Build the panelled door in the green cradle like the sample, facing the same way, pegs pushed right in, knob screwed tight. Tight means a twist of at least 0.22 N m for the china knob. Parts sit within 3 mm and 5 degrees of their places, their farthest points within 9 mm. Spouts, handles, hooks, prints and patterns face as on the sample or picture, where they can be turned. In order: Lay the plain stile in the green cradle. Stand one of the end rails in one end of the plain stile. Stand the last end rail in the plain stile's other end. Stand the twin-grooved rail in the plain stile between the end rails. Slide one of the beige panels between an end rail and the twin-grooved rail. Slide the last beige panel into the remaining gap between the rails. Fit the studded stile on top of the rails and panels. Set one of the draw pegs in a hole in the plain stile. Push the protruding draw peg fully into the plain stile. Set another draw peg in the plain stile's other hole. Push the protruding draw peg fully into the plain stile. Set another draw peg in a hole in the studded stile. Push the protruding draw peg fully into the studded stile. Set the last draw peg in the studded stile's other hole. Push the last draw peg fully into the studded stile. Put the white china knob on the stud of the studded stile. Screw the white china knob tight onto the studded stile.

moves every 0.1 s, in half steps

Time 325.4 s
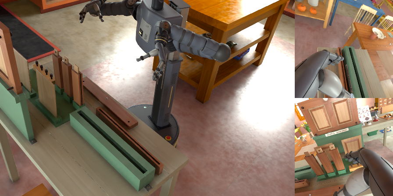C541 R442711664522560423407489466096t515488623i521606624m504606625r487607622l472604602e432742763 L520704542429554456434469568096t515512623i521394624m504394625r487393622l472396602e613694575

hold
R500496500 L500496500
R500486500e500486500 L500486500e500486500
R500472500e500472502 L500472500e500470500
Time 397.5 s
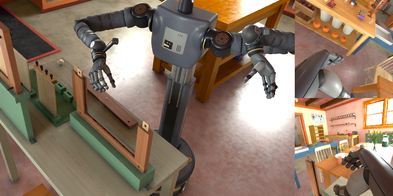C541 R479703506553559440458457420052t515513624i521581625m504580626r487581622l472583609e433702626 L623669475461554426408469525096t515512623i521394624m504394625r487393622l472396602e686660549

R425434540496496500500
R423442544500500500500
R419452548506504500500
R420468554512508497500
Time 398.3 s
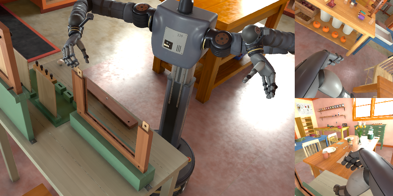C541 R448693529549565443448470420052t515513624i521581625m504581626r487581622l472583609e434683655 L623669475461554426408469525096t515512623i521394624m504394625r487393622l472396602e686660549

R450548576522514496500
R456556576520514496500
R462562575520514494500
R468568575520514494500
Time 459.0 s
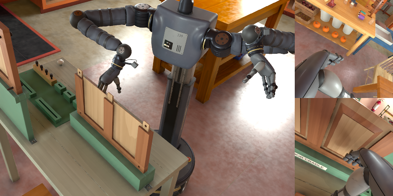C541 R480747538509599489426499433087t515496625i521598625m504598626r488598621l473597606e432685610 L623669475461555426408469525096t515512623i521394624m504394625r487393622l472396602e686660549

R485590545e495540544
R486586553e498540548
R488582557e496536552
R489578563500500498500e500532556
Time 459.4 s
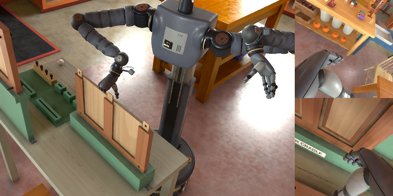C541 R477765549510599488426499433087t515496625i521598625m504598626r488598621l473597606e431693620 L623669475461554426408469525096t515512623i521394624m504394625r487393622l472396602e686660549

R489574569e501526562
R490568575e503522566
R492562579498500498500e505516568
R494554577e507510564
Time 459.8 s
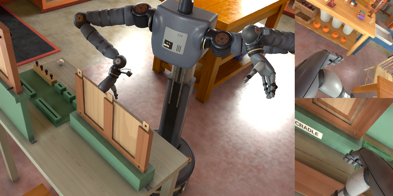C541 R476779565512598487426500433087t515496625i521598625m504598626r488598621l473597606e432698634 L623669475461554426408469525096t515512623i521394624m504394625r487393622l472396602e686660549

R495544571e508506554
R496532554
R497522536
R497512518
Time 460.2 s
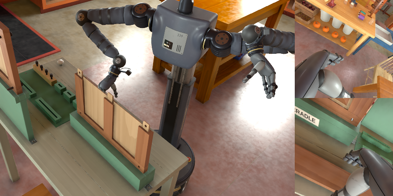C541 R475785576512598487426500433087t515496625i521598625m504598626r488598621l473597606e433699643 L623669475461554426408469525096t515512623i521394624m504394625r487393622l472396602e686660549

R500504506
hold
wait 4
R498500498
hold
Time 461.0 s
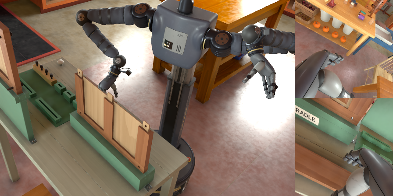C541 R475785576512598487426500433087t515496625i521598625m504598626r488598621l473597606e433699644 L623669475461554426408469525096t515512623i521394624m504394625r487393622l472396602e686660549

hold
R500502500i500498501r500499500l500499501
R500510504t500504500i500494501m500496500r500495500l500495502
R500518506i500495500l500496502
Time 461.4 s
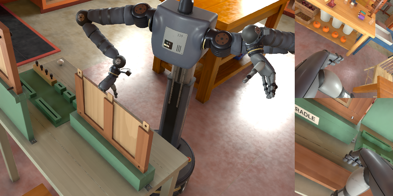C541 R475786576512598487426500433085t515497625i521595626m504597626r488597621l473595607e433699644 L623669475461554426408469525096t515512623i521394624m504394625r487393622l472396602e686660549

R498528504m500496500r500495500l500498501
R500534504t500503500i500497500m500495500r500496500l500499501
R500532502t500504500i500498500
R500522502t500499500i500499500m500500499
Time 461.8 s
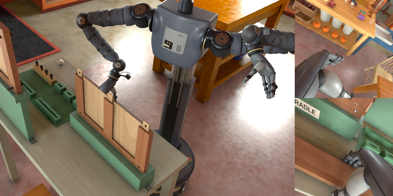C541 R475793577512598487426500433074t515502625i521590626m504591626r488591621l473592608e434702642 L623669475461554426408469525096t515512623i521394624m504394625r487393622l472396602e686660549

R500510500t500504500i500497500m500499500
Rt500510500i500494500m500498500
Rt500516500i500492500m500496500
Rt500498500i500503500m500500501
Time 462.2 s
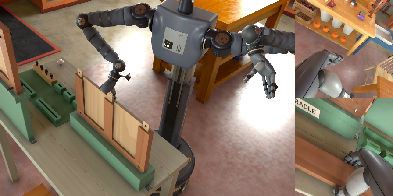C541 R475794577511598487426499433061t515511625i521584626m504590625r488591621l473592608e434703642 L623669475461554426408469525096t515512623i521394624m504394625r487393622l472396602e686660549

Rt500496500i500498500m500496501r500495500l500493501
Ri500501500m500495501l500492501
Rt500497499i500501499m500495500r500495500l500493501
Ri500503500m500495500r500495500l500495500
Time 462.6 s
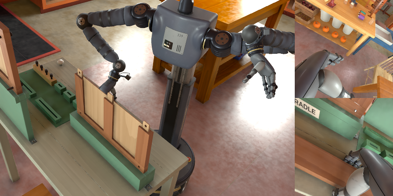C541 R474793577511598486426499433067t515505624i521587625m504587625r488585621l473584609e434703642 L623669475461554426408469525096t515512623i521394624m504394625r487393622l472396602e686660549

Rm500495500r500495500l500495500
Rt500499500i500501500m500495500r500495500l500501500
Rm500495500r500495500
Rm500495500r499500500
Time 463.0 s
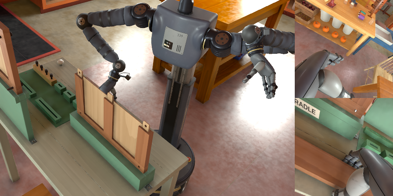C541 R474794577511598486426499433067t515504624i521588625m504583625r488580622l473584609e434703641 L623669475461554426408469525096t515512623i521394624m504394625r487393622l472396602e686660549

Rm500495500r500501500
Rm500495500r500501500
Rm500495500
Rt500509500i500495500m500498500r500499500
Rt501527498i500486500m500494499r500497500l500499500
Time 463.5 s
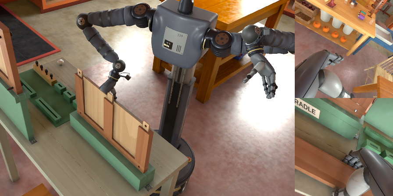C541 R474794577511598486426499433065t515504624i521588625m504580625r487581621l473584609e434703641 L623669475461554426408469525096t515512623i521394624m504394625r487393622l472396602e686660549

Rt503542492i499478498m500490498r500495500l500498500
Rt503543489i499480497m500486497r500493499
Rt503545487i500478496m500480496l500498500
Ri500477495m501479495r501492499l500498500
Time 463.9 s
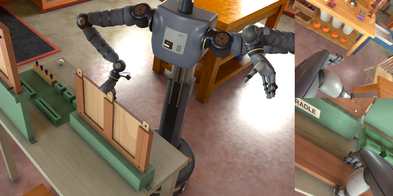C541 R475793577511598486426499433055t516511625i521580625m504581625r487581621l473582609e434703642 L623669475461554426408469525096t515512623i521394624m504394625r487393622l472396602e686660549

Rl500498500
Rt503545486l500498500
Lt500496501i500504501m500504500r500504500l500503502
R500494500 Lt500489501i500512501m500512500r500512500l500509505
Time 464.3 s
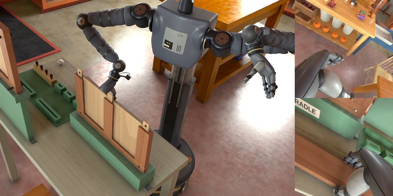C541 R475793577511598487426499433054t516511625i521579625m504580625r488580621l473580609e434703642 L623669475461554426408469525096t515509624i521397625m504396625r488396622l472397603e686660549

R500482500 Lt500489501i500513501m500512500r500512500
R502468496 Lt500488500i500511500m500512500r500512500l501509504
R503456492500498502500t501546486r500493499l500498500e496480504 Lt500489500i500511500m500512500r500512500l501510503
R510448479500496504500e493482488 Lt500488500i500511500m500512500r500512500l501510502
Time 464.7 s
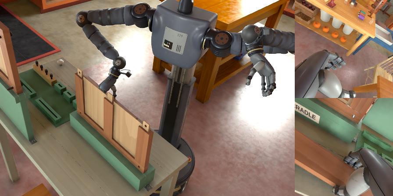C541 R475787576511599487426499432054t517511625i521579625m504580625r488578621l473580609e433700643 L623669475461554426408469525065t515494624i521414626m504413625r488413622l473411609e686660549

R517444465501494508500e493492466 Lt500498500i500499500m500501500r500505500l500505501
R526442444503492512500 Lt500487500i500504500m500502500r500505500l500504500
R531440429505490514500 Lt500498500m500504500
R534436425507486515500 Lt500497500i500503500m500505500r500504500l500504500
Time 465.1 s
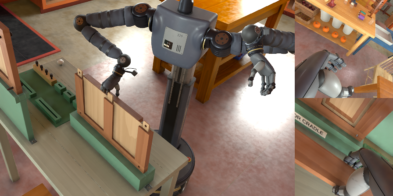C541 R480775564503599490431495428054t517511625i521579625m504579625r487578621l473579609e432700631 L623669475461554426408469525052t515486625i521419626m504418625r488419622l473417609e686660549

R535432427507486517500t500546486r501493499l501498500e506492389 Lt500498500i500501500m500501500
R535426433508484519500 Lt501481497i500509499m500503499
R533420437510484521500 Lt500499500i500503500m500502500
R532416441512482521500
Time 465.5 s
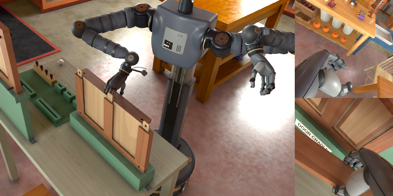C541 R487759550490599496441491420054t517510625i521579625m504579625r488578622l473579609e434697609 L623669475461554426408469525041t515478624i521424625m504421625r488421622l473419609e686660549

R530412446514480521500t499546486i500479496m500482495e523448406 Li500497500
R526412450514480521500e528436414
R525412454516478521500e530432425
R525416460518476521500e529436438
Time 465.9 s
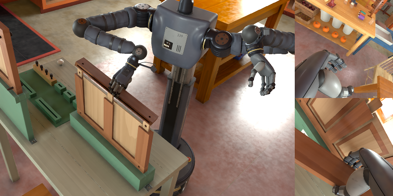C541 R492740539475597504456492410054t517510625i521579625m504579625r488578622l473579609e439685591 L623669475461555426408469525048t515484625i521422625m504421625r488421622l473419609e686660549

R525420466518476521500e532434445
R524426470518476523500e534416451
R522430472516476521500t498546486e537412461
R520438476518476521500e534420471
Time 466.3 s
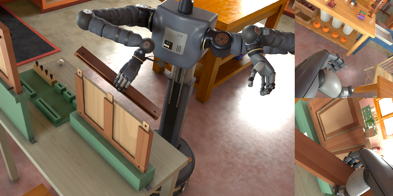C541 R496725533459591510473499404054t517510625i521579625m504579625r488578622l473579609e446669580 L623669475461555426408469525048t515485625i521422625m504421625r488421622l473419609e686660549

R520442478518474521500e537418479 L498500500500502500500
R519446481518474521500e537428483 L492502499500506498500
R519450483517476519500e533446485 L484504495500510498500
R519454485519476519500 L471506488498518496500
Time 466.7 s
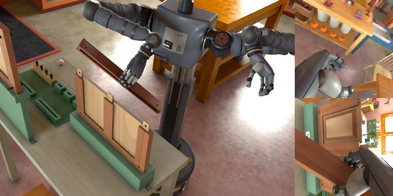C541 R499714529444582513491509401054t516511625i521579625m504579625r488578622l473579609e454655576 L621669474458555428409470530048t515485625i521422625m504421625r488421622l473419609e686660548

R519458485519474519500 L461508485497526492500
R519462485517474519500t497546486 L453508484499532492500
R519464487517474519500 L449508484499536492500
R517468489517474519500 L447506488497536490500
